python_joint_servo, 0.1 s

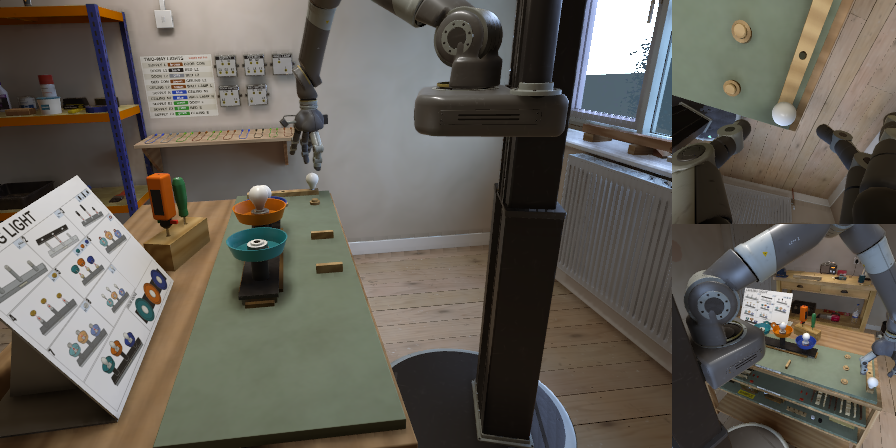R joints 25 55 -19 89 12 46 -11, 535 -374 138, 0 0 -100, 57 -82 0, 90, tips 0 -58 176, 30 125 157, 0 56 178, -30 124 157. Torso joints 891. Base. Camera 123 1091 476, 21 -91 -35, -98 -21 -3
arm.servo_j([0.434, 0.957, -0.327, 1.559, 0.208, 0.807, -0.198])
arm.gripper.move(0.090)
arm.move_thumb(0.000, -0.058, 0.176)
arm.move_index(0.030, 0.125, 0.157)
arm.move_middle(0.000, 0.056, 0.178)
arm.move_ring(-0.030, 0.124, 0.157)
torso.move(0.891)
base.move(0.000, 0.000, 0.000)

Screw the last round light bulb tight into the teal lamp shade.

arm.servo_j([0.440, 0.985, -0.319, 1.545, 0.217, 0.792, -0.196])
arm.gripper.move(0.068)
arm.move_thumb(0.000, -0.047, 0.176)
arm.move_middle(0.000, 0.044, 0.178)
arm.move_ring(-0.030, 0.124, 0.158)
